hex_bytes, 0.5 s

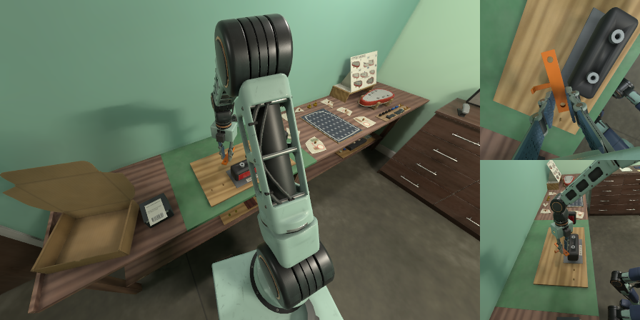R -65 557 538, 0 100 1, 95 0 -32, 23. Base. Camera 698, 0 74 68, 100 0 0

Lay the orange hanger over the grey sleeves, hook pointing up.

8A2A247767FC7F6C6AEDF800800800
